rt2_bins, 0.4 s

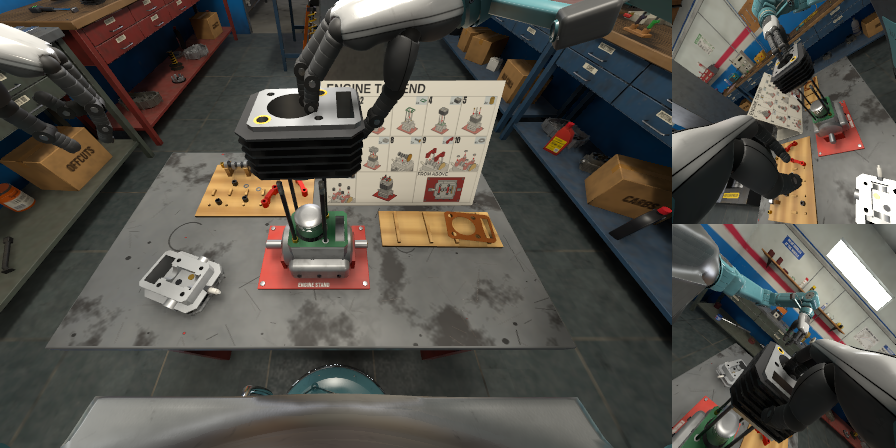R 429 -3 353, 0 33 -94, 0 94 33, 44, tips 15 15 125, 21 74 126, 4 75 126. L 432 315 327, 0 0 -100, -50 87 0, 11, tips 15 -28 125, 15 -65 126, 6 -43 74. Base. Head 0 55. Camera 182 0 495, 57 0 -82, 0 -100 0

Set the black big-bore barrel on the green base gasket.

0 128 129 117 131 124 126 177 128 128 128 128 128 128 128 128 128 128 128 128 128 128 128 227 128 128 128 128 128 128 128 128 128 128 128 128 128 128
